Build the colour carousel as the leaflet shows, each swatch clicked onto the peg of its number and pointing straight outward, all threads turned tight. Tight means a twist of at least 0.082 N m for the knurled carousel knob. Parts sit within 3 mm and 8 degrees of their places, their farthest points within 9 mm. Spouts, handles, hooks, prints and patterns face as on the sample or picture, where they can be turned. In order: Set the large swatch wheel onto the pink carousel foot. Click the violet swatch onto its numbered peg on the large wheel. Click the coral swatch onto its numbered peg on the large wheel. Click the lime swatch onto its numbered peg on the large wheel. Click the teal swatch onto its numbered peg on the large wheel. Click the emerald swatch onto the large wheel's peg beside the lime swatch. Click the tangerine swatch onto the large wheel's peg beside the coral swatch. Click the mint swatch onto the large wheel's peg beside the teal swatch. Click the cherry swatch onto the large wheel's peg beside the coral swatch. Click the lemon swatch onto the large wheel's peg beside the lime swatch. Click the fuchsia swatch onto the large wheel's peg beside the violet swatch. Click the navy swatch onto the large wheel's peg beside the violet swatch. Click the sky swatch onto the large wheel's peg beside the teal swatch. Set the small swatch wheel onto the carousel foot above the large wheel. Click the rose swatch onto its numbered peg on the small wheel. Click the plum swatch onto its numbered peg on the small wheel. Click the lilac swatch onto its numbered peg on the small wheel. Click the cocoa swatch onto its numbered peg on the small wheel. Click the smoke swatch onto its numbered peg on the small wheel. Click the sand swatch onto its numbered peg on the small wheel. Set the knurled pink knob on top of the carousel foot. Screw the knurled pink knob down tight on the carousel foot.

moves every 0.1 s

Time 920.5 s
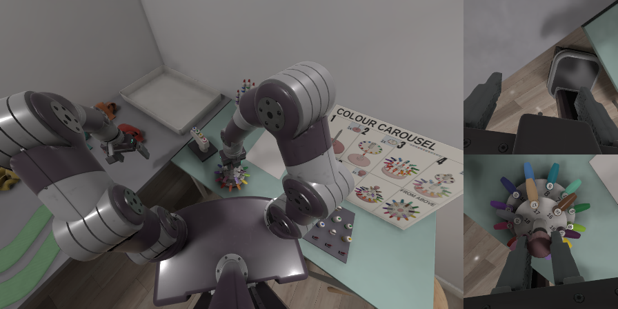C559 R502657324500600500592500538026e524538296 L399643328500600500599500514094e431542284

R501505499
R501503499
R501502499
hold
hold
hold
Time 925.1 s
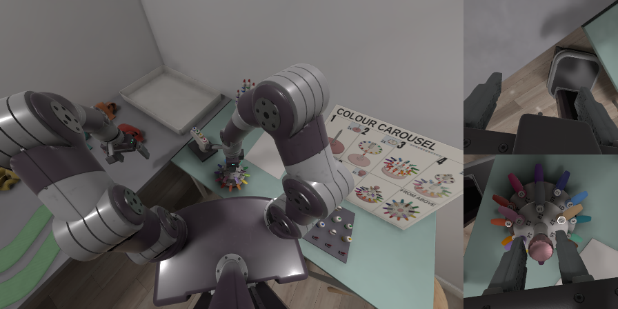C559 R501658326500600500483500599037e523540297 L399643328500600500599500514094e431542284

R501499499500441500500
R501500499500441500500
R501500499500442500500
R501499499500442500500
R501499499500442500500
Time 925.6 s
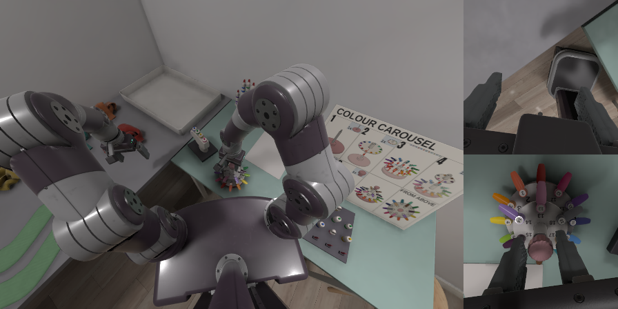C559 R501658326500600500408500540037e523540297 L399643328500600500599500514094e431542284

R501500499500443500500
R501500499500441500500
R501499500500442500500
R501499500500443500500
R501499499500443500500
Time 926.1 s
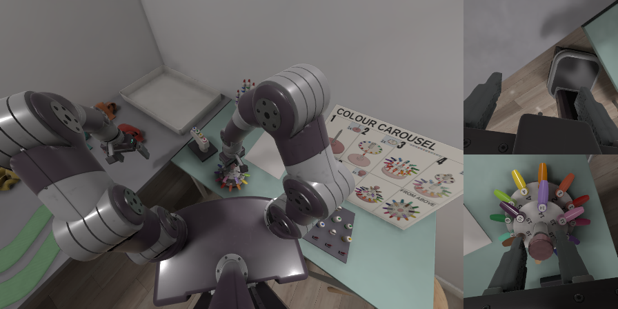C559 R501658326500600500429500429037e524540297 L399643328500600500599500514094e431542284

R501500499500442500500
R501500499500442500500
R501499499500442500500
R501499499501442500500
R501499499501442500500
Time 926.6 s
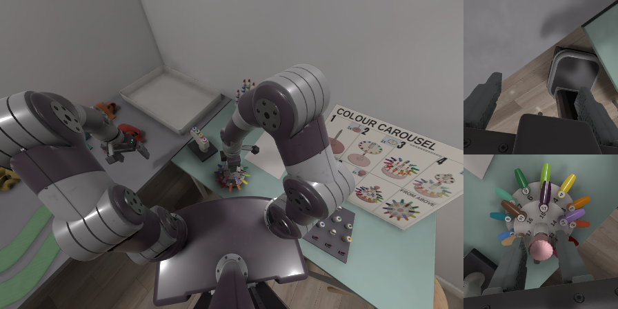C559 R501658326500600500531500405037e524540297 L399643328500600500599500514094e431542284

R501499499500442500500
R500499499500442500500
R500500499500442500500
R501500499500442500500
R501499499500443500500e499499501
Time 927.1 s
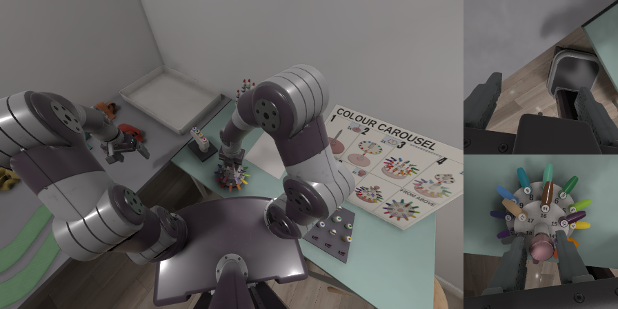C559 R501658326500600500596500472037e523540297 L399643328500600500599500514094e431542284

R501499499500452501500
R501499499500463501487
R502500499501479500500
R501499499501492500500
hold
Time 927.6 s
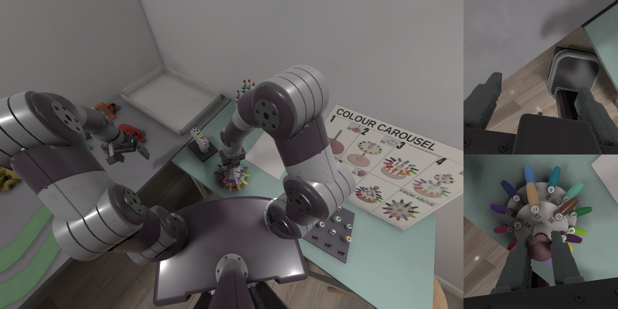C559 R501658326500600500592500538027e523540297 L399643328500600500599500514094e431542285

R501499499500501500497
hold
hold
R500500499500517500500
R500501499500535500500
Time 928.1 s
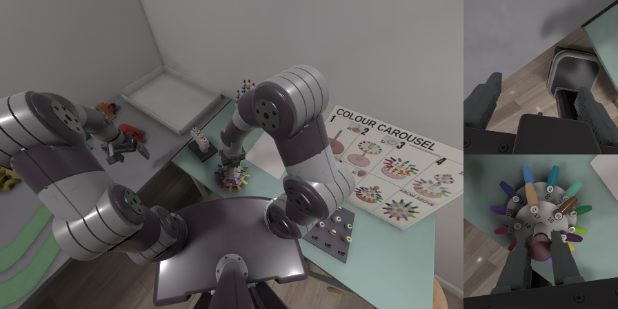C559 R501658326500600500596500529027e523540297 L399643328500600500599500514094e431542285

R500502499500548500500
R500502499500555500500
R501502499500558500500
R501502499500558500500
R500502499499559500500
